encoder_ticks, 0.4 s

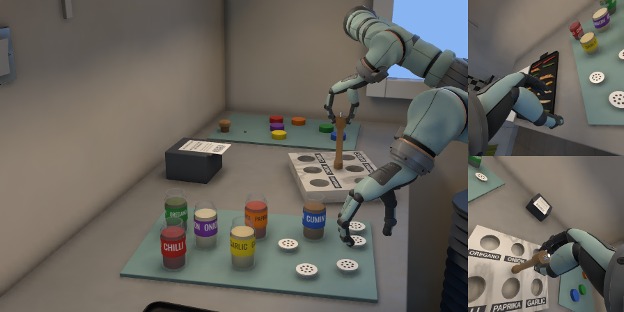R joints 126 78 -87 129 133 -130 168, 460 -229 161, 1 0 -100, 68 -73 0, 20, tips 11 22 104, 21 55 105, 4 54 105. L joints 107 63 -79 76 101 -76 62, 696 240 138, 0 0 -100, -100 0 0, 55, tips 12 -5 104, 20 -73 106, 5 -73 105. Torso joints 154. Base. Camera 1140 850 530, -33 -88 -35, -93 36 -1
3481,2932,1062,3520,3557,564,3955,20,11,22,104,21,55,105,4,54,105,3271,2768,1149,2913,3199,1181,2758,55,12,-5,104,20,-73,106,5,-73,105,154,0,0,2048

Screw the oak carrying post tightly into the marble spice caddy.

3480,2931,1062,3519,3557,564,3955,5,17,40,99,19,47,103,4,47,102,3270,2767,1149,2911,3199,1181,2756,55,12,-5,104,20,-73,105,5,-74,105,154,0,0,2048
